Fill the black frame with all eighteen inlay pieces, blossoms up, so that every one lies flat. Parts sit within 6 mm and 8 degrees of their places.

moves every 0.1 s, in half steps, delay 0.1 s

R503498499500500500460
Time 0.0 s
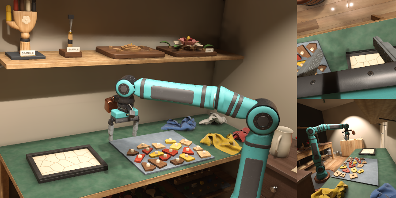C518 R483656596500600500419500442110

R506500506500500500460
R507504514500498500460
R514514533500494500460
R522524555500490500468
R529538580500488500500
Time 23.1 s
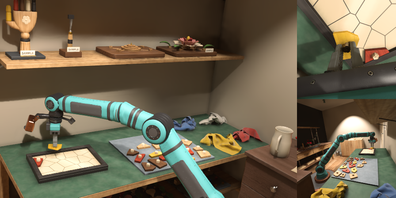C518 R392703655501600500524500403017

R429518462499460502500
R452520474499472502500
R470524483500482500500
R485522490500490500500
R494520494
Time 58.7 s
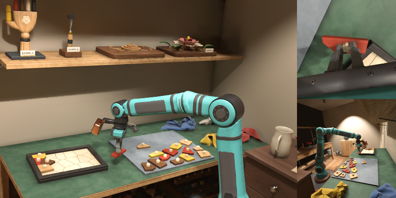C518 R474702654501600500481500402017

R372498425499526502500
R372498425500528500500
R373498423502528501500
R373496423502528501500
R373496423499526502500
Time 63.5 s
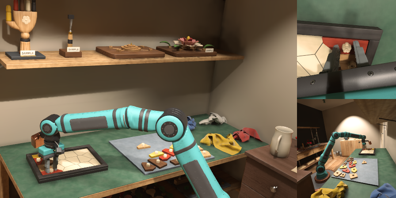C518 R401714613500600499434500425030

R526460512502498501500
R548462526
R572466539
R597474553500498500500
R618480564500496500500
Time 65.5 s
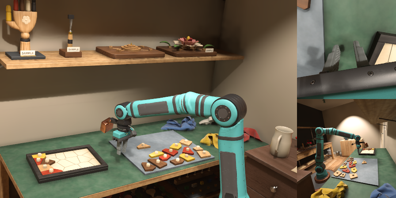C518 R483705658500600499440499420030

R636496573500496500500
R636496573500496500500
R633498574501496498500
R633498574503496499500
R633498574503496499500
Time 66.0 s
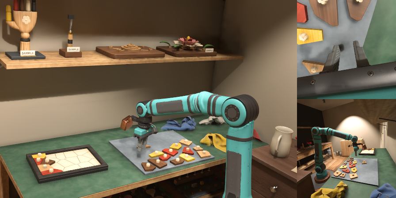C518 R509705672499600499442499418030

R636496573
R636498573501496498500
R634498572501496498500
R633498574501496498500
R633496574501496498500
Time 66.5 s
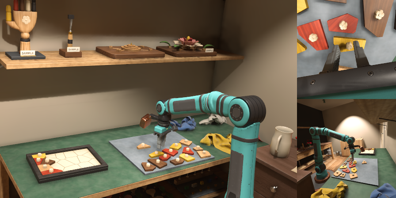C518 R535705686499600500445499417030

R633496574501496498500
R633496574501496498500
R633498574501496498500
R633498574501494498500
R632500573501494498500
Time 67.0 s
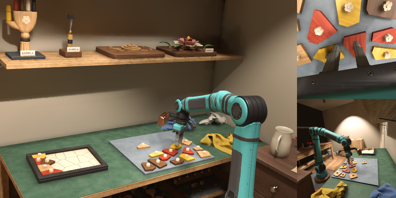C518 R561705701499600500447499415030

R625504568
R612506562
R591510551
R571512541
R549514527
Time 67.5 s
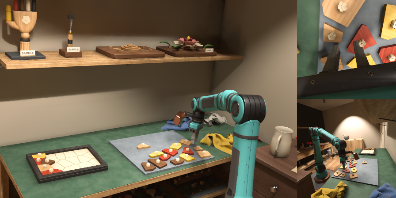C518 R585706714499600500449499414030

R531516518
R516516508
R508516503
R503512499
hold
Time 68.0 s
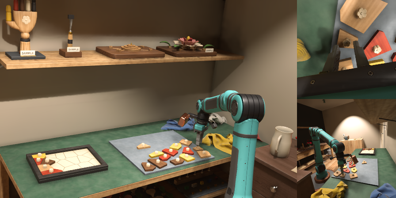C518 R592710718500600500449500414030

hold
hold
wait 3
R498498496
R496498495
hold
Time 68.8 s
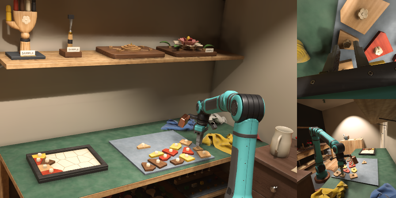C518 R592711718500600500449500414030

hold
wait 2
R501508498
R501516498
R501522498
R498522499
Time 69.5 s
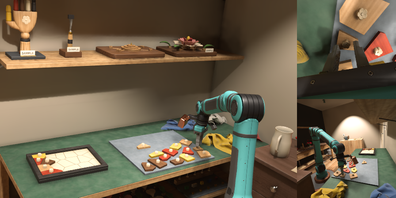C518 R591712718500600500449500414030

R499516497
R499512497
hold
hold
hold
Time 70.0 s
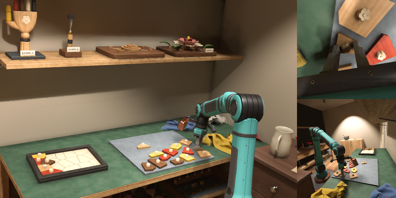C518 R591716718500600500449500414030

R498496499500500500470
hold
hold
hold
hold
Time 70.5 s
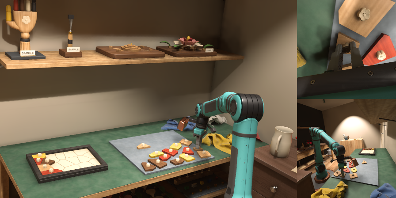C518 R591716718500600500449500414017

hold
R501486498
R499474497
R490456494
R474446488
R448442481
R420446473500502500500
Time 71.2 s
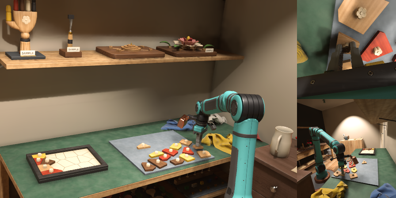C518 R590711717500600500449500414017

R392456464
R371466457500504500500
R358478454
R353486451499504502500
R350492452501504503500
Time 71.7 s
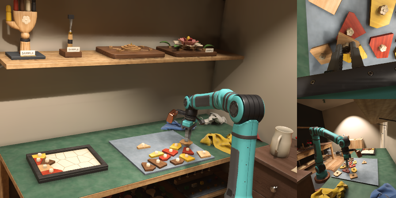C518 R570703711501600500448500415017

R352496450501504503500
R350498452501504503500
R350498452499504502500
R349498451499504502500
R349498451499504502500
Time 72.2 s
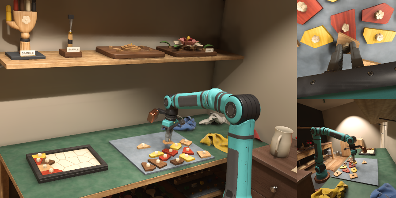C518 R541702702500600500445500416017

R352498450500504500500
R350500452500504500500
R350500452499504502500
R350498452499504502500
R350498452501504503500
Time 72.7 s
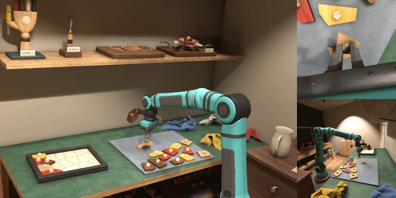C518 R512702693501600500443500418017

R350498452501504503500
R350498452499504502500
R352498453499504502500
R352498453499504502500
R353498451500504500500
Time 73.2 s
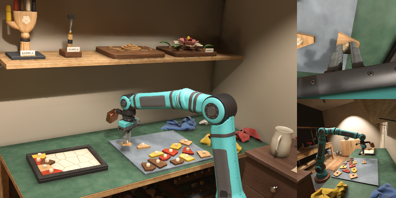C518 R482702684500600500441500419017

R353498451500504500500
R353498451500504500500
R353498451499504502500
R352498453501504503500
R352498453501504503500
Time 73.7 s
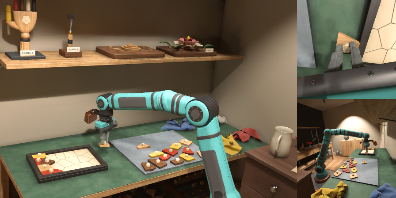C518 R453702675501600500439500421017

R352498453499504502500
R353498451499504502500
R355498452499504502500
R355500452500506500500
R357500453500506500500
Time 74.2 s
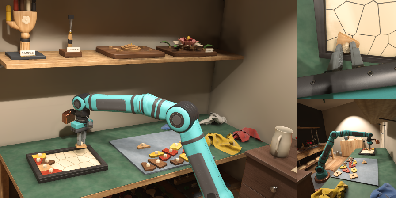C518 R423702666500600500437500423017

R364506456500506500500
R378510460
R400514467
R424518475
R448522481
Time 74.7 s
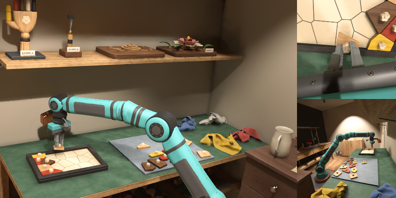C518 R397704658501600500434501425017

R467524488
R483522494
R492520497
R499512497
R503506499
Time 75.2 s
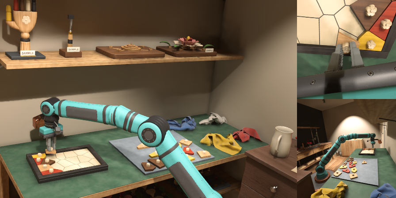C518 R390709655501600500434500425017

hold
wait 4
R504496500
hold
hold
R504494500
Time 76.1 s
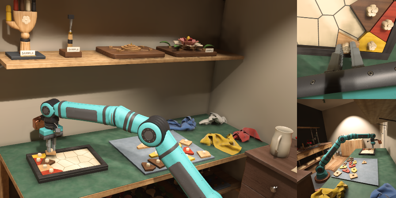C518 R390710656501600500434500425017

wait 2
R503500499
R503504499
R503510499
R503512499
R503514499
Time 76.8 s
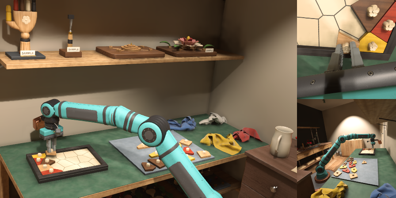C518 R390711656501600500434500425017

R503512499
R503510499
R503508499
hold
hold
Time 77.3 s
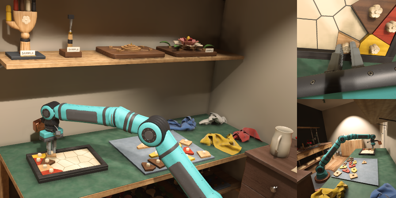C518 R390714656501600500434500425017

hold
R502496501499500502513
hold
hold
R503496499
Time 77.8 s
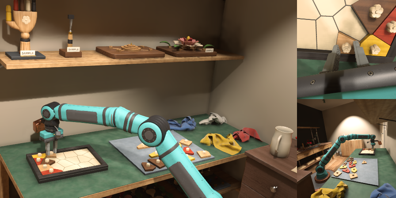C518 R390714656500600500434500425030

R503494499
R503484499
R503472499
R513462501
R527460503
R554462508500502500500
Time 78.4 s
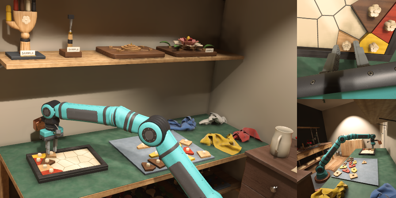C518 R390712656500600499434499425030

R578466512500506500500
R608472517500508500500
R627478520502508501500
R641484521502508501500
R645490522501508498500
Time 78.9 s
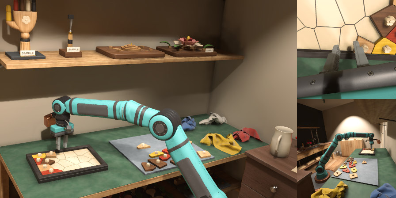C518 R405706658500600499432499427030

R647494523501510498500
R647496523500510500500
R647496523500510500500
R648496521500508500500
R647496523501508498500
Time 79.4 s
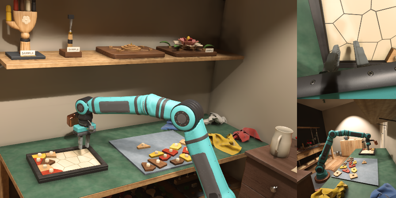C518 R433705663499600500427499432030

R647496523501508498500
R647496523500508500500
R647498523500510500500
R648498521500510500500
R647496523501510498500
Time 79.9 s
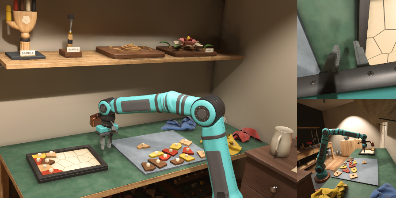C518 R462705667499600500423499436030

R647496523501508498500
R647496523501508498500
R647498523500508500500
R647498523500508500500
R647498523500510500500
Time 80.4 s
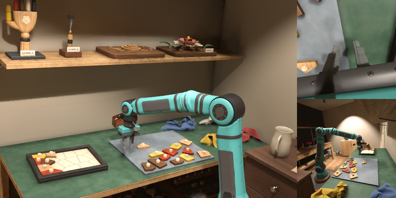C518 R490705672499600500419500441030

R647496523501510498500
R647498523501510498500
R645500522501508498500
R636504521501510498500
R621506518501510498500
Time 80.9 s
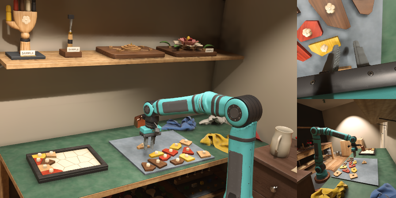C518 R519705676499600500416499446030

R599508516
R578512512
R555514507
R537516505
R521518501
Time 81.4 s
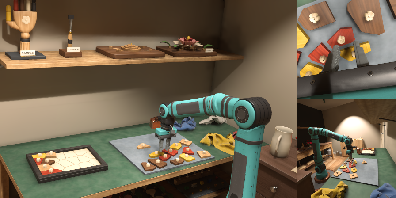C518 R538707679500600500414500450030

R509518501500500500500
hold
R501506498
hold
hold
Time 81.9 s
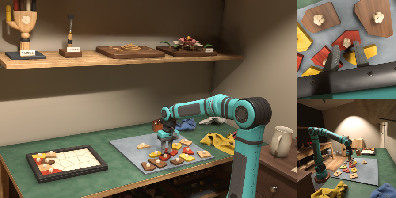C518 R540710680500600500413500450030

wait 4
R498500499
hold
hold
R499498497
hold
hold
R501508498
